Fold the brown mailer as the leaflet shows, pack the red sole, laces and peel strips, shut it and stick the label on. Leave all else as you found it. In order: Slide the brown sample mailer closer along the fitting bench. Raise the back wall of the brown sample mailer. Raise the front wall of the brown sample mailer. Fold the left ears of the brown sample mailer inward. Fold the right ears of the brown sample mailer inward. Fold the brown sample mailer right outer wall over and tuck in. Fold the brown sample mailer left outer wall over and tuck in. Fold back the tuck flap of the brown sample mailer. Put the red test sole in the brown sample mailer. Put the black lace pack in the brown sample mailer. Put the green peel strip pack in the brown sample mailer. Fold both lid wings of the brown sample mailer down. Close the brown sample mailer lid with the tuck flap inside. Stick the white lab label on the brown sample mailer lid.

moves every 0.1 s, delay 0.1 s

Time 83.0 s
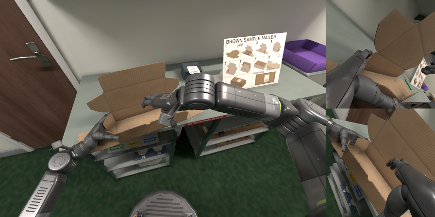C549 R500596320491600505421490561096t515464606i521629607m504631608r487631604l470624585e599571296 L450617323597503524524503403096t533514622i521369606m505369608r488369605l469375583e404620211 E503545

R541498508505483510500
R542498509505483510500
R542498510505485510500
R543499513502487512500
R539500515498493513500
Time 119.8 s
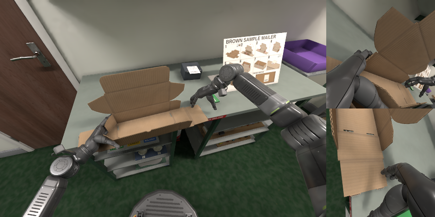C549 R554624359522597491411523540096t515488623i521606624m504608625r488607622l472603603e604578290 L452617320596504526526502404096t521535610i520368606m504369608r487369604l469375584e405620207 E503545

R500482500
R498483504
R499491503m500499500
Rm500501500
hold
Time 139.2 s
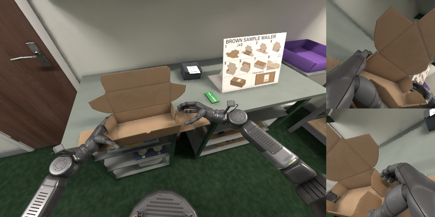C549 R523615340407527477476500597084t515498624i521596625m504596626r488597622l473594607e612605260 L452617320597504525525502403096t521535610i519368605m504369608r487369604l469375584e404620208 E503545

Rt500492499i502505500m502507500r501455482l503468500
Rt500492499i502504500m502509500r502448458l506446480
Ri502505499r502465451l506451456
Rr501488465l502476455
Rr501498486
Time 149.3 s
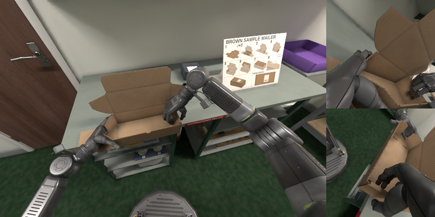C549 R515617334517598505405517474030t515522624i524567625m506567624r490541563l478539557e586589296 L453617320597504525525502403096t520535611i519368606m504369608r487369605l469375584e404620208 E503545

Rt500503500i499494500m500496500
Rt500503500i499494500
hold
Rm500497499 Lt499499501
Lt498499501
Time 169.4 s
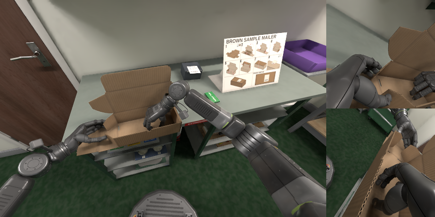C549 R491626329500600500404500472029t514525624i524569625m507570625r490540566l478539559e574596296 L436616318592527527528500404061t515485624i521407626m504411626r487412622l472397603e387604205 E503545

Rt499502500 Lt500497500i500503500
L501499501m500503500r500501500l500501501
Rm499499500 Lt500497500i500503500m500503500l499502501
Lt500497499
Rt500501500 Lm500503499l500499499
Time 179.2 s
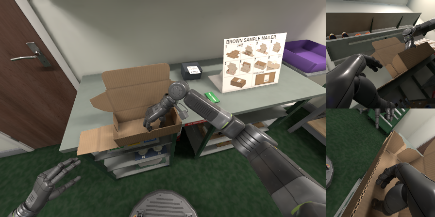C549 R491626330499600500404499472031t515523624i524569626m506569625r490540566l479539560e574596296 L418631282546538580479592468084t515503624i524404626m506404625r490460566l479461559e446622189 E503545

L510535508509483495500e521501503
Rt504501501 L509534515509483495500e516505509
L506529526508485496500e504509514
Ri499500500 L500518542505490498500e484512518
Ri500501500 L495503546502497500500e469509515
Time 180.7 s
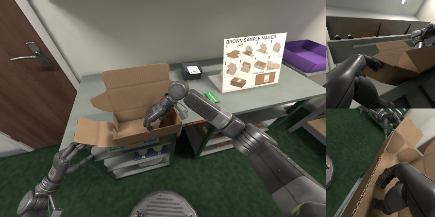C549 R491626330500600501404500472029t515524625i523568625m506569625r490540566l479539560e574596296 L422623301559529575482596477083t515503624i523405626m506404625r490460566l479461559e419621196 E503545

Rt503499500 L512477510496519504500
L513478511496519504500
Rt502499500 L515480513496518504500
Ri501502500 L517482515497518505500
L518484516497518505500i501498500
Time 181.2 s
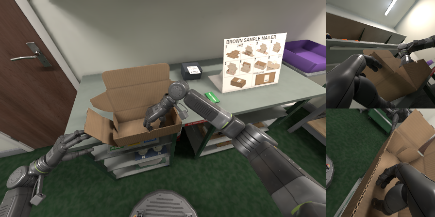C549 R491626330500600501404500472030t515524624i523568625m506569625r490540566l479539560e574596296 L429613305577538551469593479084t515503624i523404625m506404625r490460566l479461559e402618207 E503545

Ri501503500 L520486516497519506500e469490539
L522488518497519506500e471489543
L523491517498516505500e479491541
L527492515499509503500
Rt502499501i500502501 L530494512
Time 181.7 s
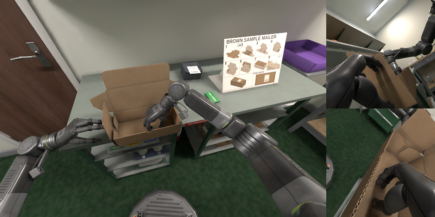C549 R491626330500600501404500472030t515524624i524569625m506569625r490540566l479539560e574596296 L440608312585546525456589487085t515503624i524403625m506404625r490460566l479461559e391614225 E503545

L532494510
L528495508i499501500
L518496505m500498500
Ri500502500
Rt501499501 Li500501500
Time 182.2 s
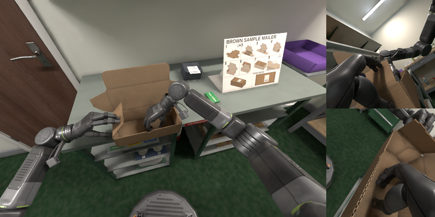C549 R491626330500600501404500472029t515525624i524569625m506569625r490540566l479539560e574596296 L451606316585547525455588487085t515503624i524403625m506404625r490460566l479461559e393616229 E503545

hold
Ri499501500
Ri500499500 Lt500498500i500502500m500501500
L503500502499500505500t500495500i500506500m500505500
L504500503497500511500t500495500
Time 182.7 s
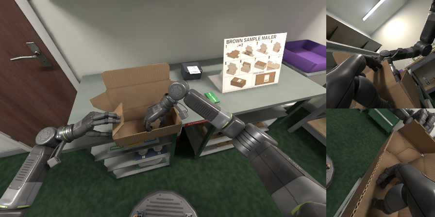C549 R491626330500600501404501472030t515525625i524570625m506569625r490540566l479539560e574596296 L451606316584548525454588486082t515502624i524406625m506403625r490460566l479461559e392616229 E503545

Rt501498500 L505501503496500515500t500494500i500506500e477479507
L505503502495500516500t500499500i500506500m500505500
L506505502495500516500i500506500m500505500
L505505502495500516500i500506500m500505500
L505505502495500516500i500506500m500505500
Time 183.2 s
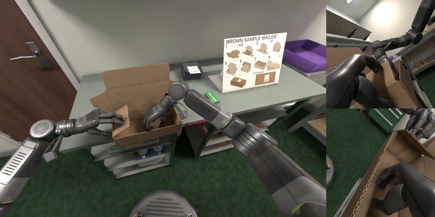C549 R491626329500600501404500472030t515524624i524569625m506569625r490540566l479539560e574596296 L453608317569569520433572480073t515499624i524413625m506410625r490460566l479461559e382605233 E503545

L504504501496500516500i500506500m500505500
L504504501496500515500i500506500m500505500
L503504501496500515500i500505500m500505500
L503504501495500516500i500505500m500505500
L502504501495500516500i500500501m500505500
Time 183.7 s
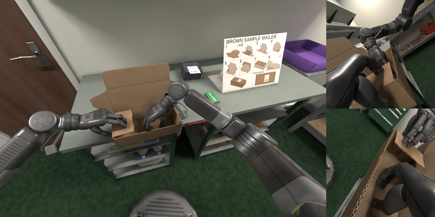C549 R491626329500600501404500472030t515524624i524569625m506569625r490540566l479539560e574596296 L453611317546588513416548475066t515499624i524419625m506417625r490460566l479461559e374593240 E503545

Rt501499500i499500500 L502504501496500515500t500494500i500502500m500501500
L502505501496500515500t500491501i500503500m500502500r500500499l500500499
L502505501496500516500r500500498l500500498
L502505500495500516500t500493500i500505499m500504499
L501506500495500516500t500495500i500505500r500499498
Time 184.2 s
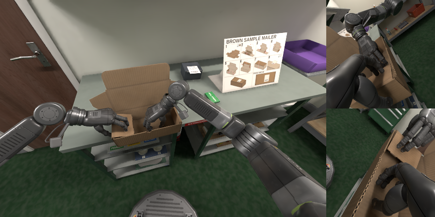C549 R491626329500600500404500472030t515524624i523569625m506569625r490540566l479539560e574596296 L453614317525597507407526473056t515491625i524421625m506419625r490460564l478461558e372586249 E503545

L501506500495500515500t500496500m500504500l501500499
L500505501496500515500t500496500i499506500m500505500
L501504500496500516500t500496499i499506499m500505500
L501504500496501516500t500495499i500507499m500505499
Rt502500501i501499500 L501504500495500516500t500495500i500507500m500505500
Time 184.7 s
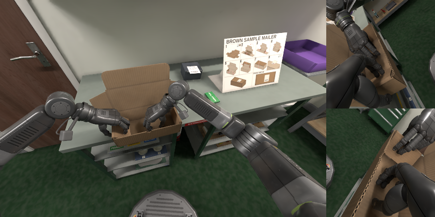C549 R491626329500600500404500472030t515524624i523569625m506569625r490540566l479539560e574596296 L452616316499600500404499472043t516484624i523426625m506425624r490459563l479461557e376587260 E503545

L500504501496500514500t500496500i500506500m500504500
Ri501499500m500501500 L500502500497500511500t500496500i500506500m500504500
Ri500499501 L498500500498500507500t500496499i500506499m500505500
Rt501499501 L496499500t500496500i500506500
L496499500t500496500m500504500
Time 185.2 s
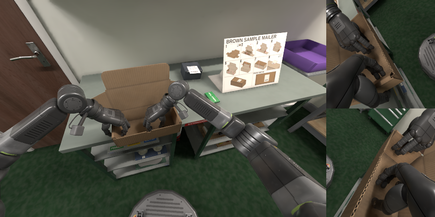C549 R491626329500600500404500472030t515524625i524568626m506570625r490540566l479539560e574596296 L450617316484599495406483472031t516478624i524432625m506431625r490459563l479461557e379588267 E503545

L498499500t500497499i499506499m500504499
Ri500501500m500499500 Lt500496499i499507498m500505499
Li499508498m500505499
Li499507499
hold
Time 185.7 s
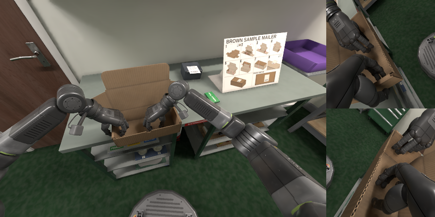C549 R491626329500600500404500472029t515525625i524569626m506569625r490540566l479539560e574596296 L450617316484599495405483472024t516473623i524435626m506434625r490459563l479461557e379588266 E503545

Ri499501499
Rt500498500
hold
Rt500497500
hold
hold
Ri501500501
Rt500497501
Rm500501501
hold
hold
hold
hold
Rt499497501m500501500
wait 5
Ri500501500m500499500
hold
hold
hold
hold
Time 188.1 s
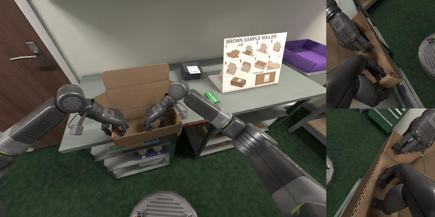C549 R491626329500600500404500472030t515524624i524569625m506569625r490540566l479539560e574596296 L450617316484599495405483472023t516473623i524435626m506434625r490459563l479461557e379588266 E503545

Rt499496501
Rt499496500
Rm500501500
hold
Rt499496501m500501500
Ri500502500
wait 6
Rt499495501
Ri501500501m500499500
hold
hold
hold
Rm500501500
Ri500501500
hold
hold
Ri500501500
hold
hold
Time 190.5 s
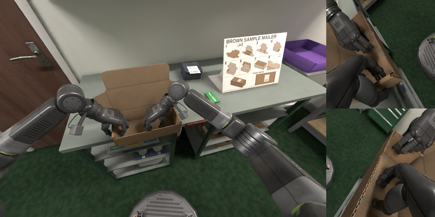C549 R491626329500600500404500472030t515524624i524569625m506570625r490540566l479539560e574596296 L450617316484599495405483472023t516473623i524435626m506434625r490459563l479461557e379588266 E503545

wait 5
L498499500502501494500
L497499499504501487500
L495499499505500482500
L495498499506500481500
L496498499506500481500t500498500i500507499m500504500
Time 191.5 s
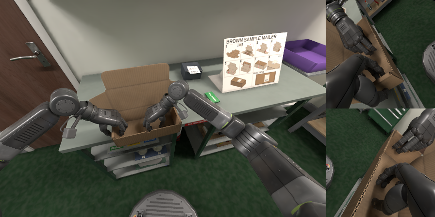C549 R491626329500600500404500472030t515524624i524569625m506570625r490540566l479539560e574596296 L450617316500600499404500472023t516473623i524435626m506435625r490459563l479461557e373586256 E503545

L496499499506500481500t500497500
L496499499505499481500t500496499i499508498m500505499r500500499
L496499499505499481500t500494499i499509498m500506498l500500499
L496499500505500481500t500494499i499510498m499507498l500499499e497501476
L495499500505500482500t500494499i499510498r500500499
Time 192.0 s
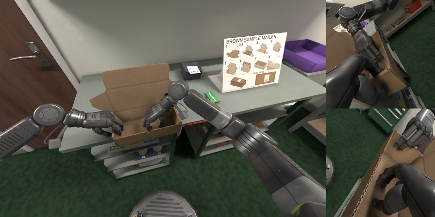C549 R491626329500600500404500472030t515524624i524569625m506570625r490540566l479539560e574596296 L449617316531595508409532474016t516468622i524438626m507437625r490459562l479461556e369583243 E503545

L496499501504499488500t500494499i498510497m499507498r500500499l500500499
Lt500493498i498511496m500508496l500500499
Rt499496501 L499498501t500493498i498512496m500509496r500500499
Lt501492498r500499499
Lt501491497i497513495m499510495r500499498l500500499
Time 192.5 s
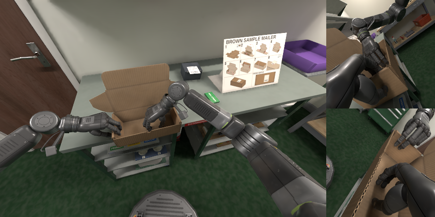C549 R491626329500600500404500472030t515525624i524570625m506570625r490540566l479539560e574596296 L449617316543589512414545475014t516467623i524438626m506437626r490458560l478460555e370585239 E503545

Lt501489496
Lt501488496i497514495m500511495
L499498501501500498500m500511495l501499499
L498498501502500495500t501487496i498515495m500512495r500500499
L497497501502500493500t501485495
L497497501502500492500i497516494m499513494l500500499
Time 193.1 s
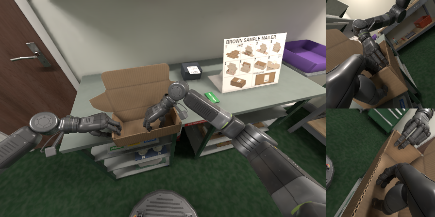C549 R491626329500600500404500472030t515525624i524570625m506570625r490540566l479539560e574596296 L449617316548586513417550476014t516467622i525438626m507437626r490458559l479459553e371588238 E503545

L497497501502500494500t502484494
Lt502483494i496517493m499514493r499499499
Lt502482494i497518493
L499497502501500499500t502481493m499515492r500499499l500499499
Rt499495501i501499500
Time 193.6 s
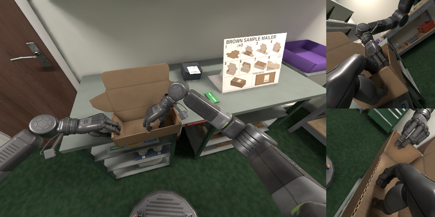C549 R491626329500600500404500472030t515525624i524570625m506570625r490540566l479539560e574596296 L448617316552585514419553477013t516466622i524438626m507438626r490457558l478459553e372591236 E503545

L499497501t502479492i496519492m498516492r500500499
Rt499494501
Ri500499500 Lt502477491i496521492m499517491r500500499l500500499
hold
Lt503483493i498516494m500513493
Lt501494498i499505498m499505498
Rt500494500i499500499 Lt500501500i499500500m499500500r500500501l500500501
Lt500502500i500499500m499499500
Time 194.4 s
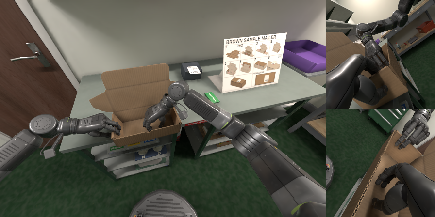C549 R491626329500600500404500472030t515525624i524569625m506570625r490540566l479539560e574596296 L448617316552584514419554477014t515466622i523437626m506437626r490457557l478458551e372591236 E503545

Ri499500500 Lt500502500i500499499m499499499
Lt500502500i500498499m500498499
Lm500499499
hold
Rt501495502 L500498501500499501500t500499500
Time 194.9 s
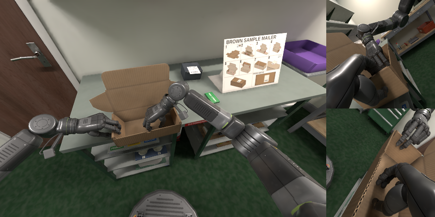C549 R491627329499600500404500472030t514524624i523569625m506569625r490540566l479539560e574596296 L448617316552584515419554477022t515469622i523432626m505432626r490457558l478458552e373591236 E503545

Rm500500501 L502498502498500507500i499502500
R503506500i501501501 L504498502496500515500i499503500m500502499
R503500500t501495501 L505498502494500520500m500503499
R504490500 L504498502494500521500
R504469501 L504498502494500520500i500503499
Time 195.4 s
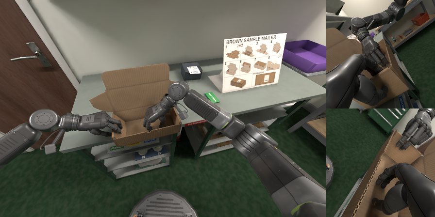C549 R491626329500600500404500472032t515522625i524569626m506570626r490540566l479539560e575596296 L449616316535593509410536474020t516468622i522433627m505433625r490457558l478458552e369581244 E503545

R505449501500502501500t500501500 L505499501495500520500
R513443502500506504500t500504499i499500499m500500499 L505500500495500520500
R524449502499511507500 L505502500494500521500
R532459503498515510500 L505503500494500521500i500501500
R534468503498517511500 L505503500495500520500t499498500m500501501
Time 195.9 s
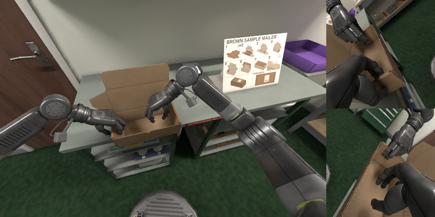C549 R499603330492600500402492485030t516524624i523569625m506569625r490540566l479539560e582589297 L449617316498600499404498473020t515469622i522435626m505434625r490457558l478458552e374584259 E503545

R531477504496518511500 L503502500497500513500
R527484504494518509500 Lm499500501
R522489505491517507500 Lt500497499i499500500
R519494505489517506500 Lt500496499i499500500
R516498506488516505500 Lt500496498i500500501
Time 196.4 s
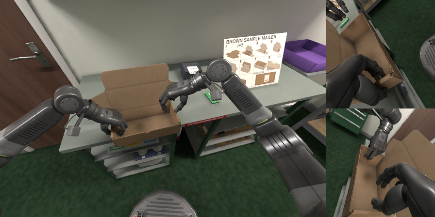C549 R510595333478597495403479513030t516524624i523570625m506570625r490540566l479539560e594592290 L449618316487599496405486473020t515469623i522435626m504434626r490457558l478458552e377586264 E503545

R515501506487516505500 Li501500500m501500499
R514502506487516504500e513502491
R513503506487516504500 Lt500496499
R513503506487515504500
R514503506486515504500 Lm500501500
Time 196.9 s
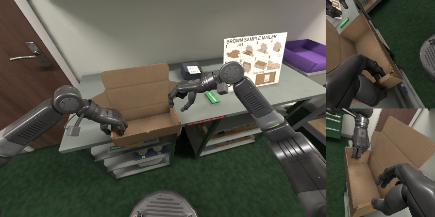C550 R516596335466592480414478546030t516524624i523570625m506570625r490540566l479539560e600593285 L449618316487599496405486473020t515469622i523433626m505433626r490457558l478458552e377586264 E503545

R514503506486515504500 L501499499t500496499i500502500
R513503505486516504500 Lt500496499
R513502505487516504500 L501499499t500495499
R514502505487516504500 Lm500502500
R513503505487515504500
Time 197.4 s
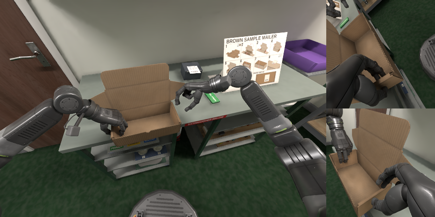C550 R522597338455584471429485568030t516524624i523570625m506570625r490540566l479539560e604595280 L449618316487599496405487473020t515468622i523433627m505433626r490457558l478458552e377586264 E503545

R514503505486516504500 Lt501495498
R513504505486516505500 Li499503499
R512505504487515506500 Lt501494498
R511507504487514507500 Lm500502499
R509509504488513509500 Lt500494498i500503499
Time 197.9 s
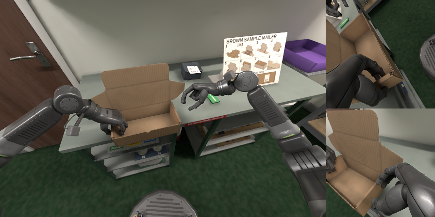C550 R527599340440572466449498586030t516524624i523570625m506570625r490540566l479539560e608597275 L449618316487599496405487473020t515468622i522433626m505433626r490457558l478458552e377586264 E503545

R507513504488513512500
R503516503490511514500 Lt500493498m500502499
R499519502492509517500
R495522502494507519500 Lm500503499
R493524502496505520500
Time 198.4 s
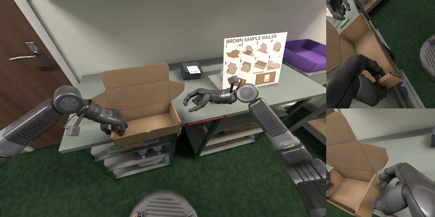C550 R528605342420550468466505594030t516524624i523570625m506570625r490540566l479539560e606606266 L449618316487599496405487473019t515468622i523433626m505433626r490457558l478458552e377586264 E503545

R492525501497505520500 Lt501493497i500504499
R492525501497505521500
R493523501497505520500
R495515501498503513500 Lm499503500
Lt500501502i500504499m501503499r500502509l501503508
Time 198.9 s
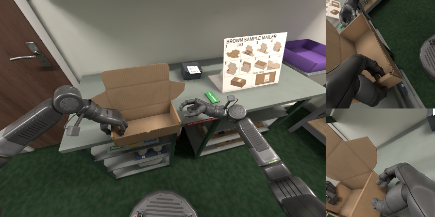C550 R524616344406519473472500596030t516524624i523570625m506570625r490540566l479539560e596619258 L449618316487599496405487473019t515468621i523434626m505433626r490457558l478458552e377586264 E503545

R500500499 Li500505499r500502507l501502507
Lt500498501m502504498r500501503l501501503
Lt500499500i500502499m501501499r500500497l501499497
Li500502500m500501500l501500497
Ll500500498
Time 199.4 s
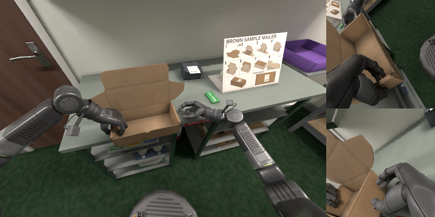C550 R523617344405517473473500596030t516524624i523570625m506570625r490540566l479539560e596619258 L449618316487599496405486473020t515471623i523436625m506435625r490459561l479460555e377586264 E503545

R501498498 L499499498t500500501m500500501
R501497498 Lt500501501i500501500r500500501l500500501
hold
Lr500500502l500500502
Lr500500502
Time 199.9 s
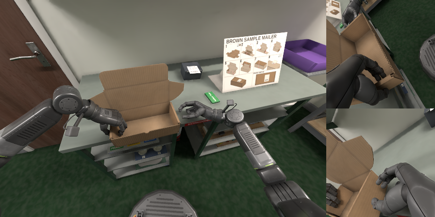C550 R524616343405517473473500596030t516524624i523570625m506570625r490540566l479539560e596619258 L449617316487599496405486473022t515473624i523436626m506435626r490459562l479460557e376586264 E503545

Ll500500502
Ri500501500 Lr500500502
Rt499490502i501513501m500506501r500500502 Lt500500499
Rt497470500i500533497m500522500r499504520l501499509
Rt500451490i499549488m499540494r497534545l498510533
Rt499452483i497544484m498552484r497574541l493548544
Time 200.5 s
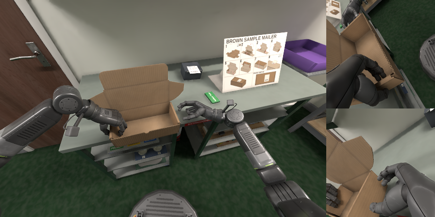C550 R524616343405517473473500596082t514498625i524600623m506590625r489544588l480538572e596619258 L449617316487599496405486473022t515473624i523436626m506435626r490459565l478460558e376586264 E503545

Rt499468484m498537485r499584518l489582518
Rt500484488i498514491r500561494l492573495 Lt500500501
Rm499508494l497542478
Rt502497497i500503497r500509495l500513488
Rt501499499m500503498r500503498l501505494
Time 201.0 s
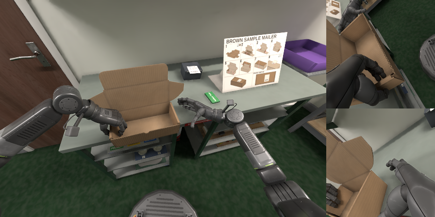C550 R523616343405517473473500596096t515464607i521630608m504629609r487629605l469622587e596619258 L449617316487599496405486473023t515474625i523436626m506435626r490459565l478460558e376586264 E503545

R498500498
R490500496l500502498
R482501493
R477501491
R478501491500501500500
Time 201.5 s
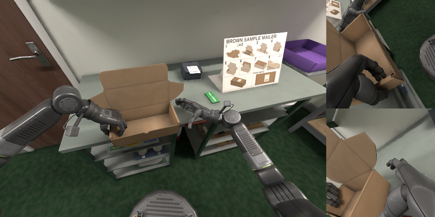C550 R518617341405517473473500596096t515464606i521630607m504630608r487631604l470624584e594620257 L449617316487599496405486473023t515474625i523436626m506435626r490459565l478460558e376586264 E503545

R480500493
R483500494
R484499495
R487499496
R492499497
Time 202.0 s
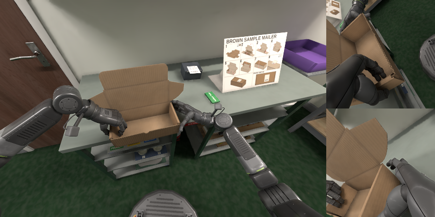C550 R509617338405517474473500596096t515463606i521630607m504630608r487631604l470624584e592622257 L449617316487599496405486473024t515475625i523436626m506435626r490459565l478460558e376586264 E503545

R496499498
hold
Lt501497499
Ri500499501m500499501r500499501l501498502
Ri500493506m500493506r500493506l502494507
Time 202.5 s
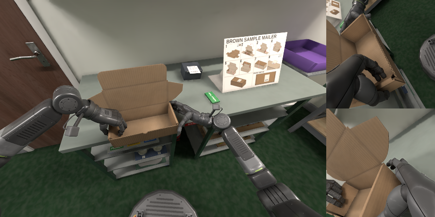C550 R508617338405517474473500596096t515463606i521630607m504630608r487631604l470624585e591622257 L449617316487599496405486473026t514477625i523436626m506435626r490459565l478460558e376586264 E503545

Ri500488510m500488510r500488510l502489511
Ri500488510m500488510r500488509l501489510
Ri500490508m500488509r500488509l500495504
Rt500506504i500499500m500502498r500498502l500501499
Ri500501497
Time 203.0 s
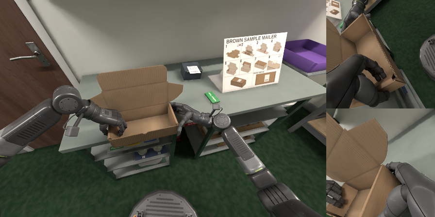C550 R508617338405517474474500596096t515464606i521619617m504616620r487616617l472613596e591622257 L449618316487599496405486473028t515478625i523436626m506435626r490459565l478460558e376586264 E503545

Rt500511509i500498500m500501498r500499501l500499501
Rt500509507i500496502r500496502l500496503
Rt500507505r500497501
Rt499502500i500495503r500495502
Ri500494503m500497501r500494502
